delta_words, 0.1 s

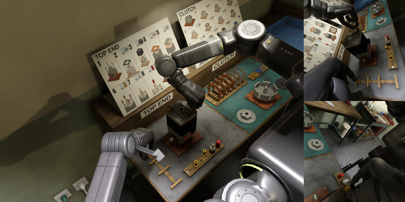R 102 701 625, 2 100 -2, 93 -3 -37, 2, tips 15 34 124, 17 57 126, 6 45 63, -10 43 56, -22 42 51. L -82 695 420, 1 100 0, -37 0 -93, 13, tips 15 -27 124, 15 -67 126, 7 -43 74, -10 -40 66, -21 -39 60. Base. Camera 1787, -7 72 69, 100 10 0

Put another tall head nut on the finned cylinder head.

R away 1 cw 13 close 2t503514495i502485494m500500500r500500500l501499500 L right 0 tipaway 0t500500500i500500500m500500500r500500500l500500500 B500500500
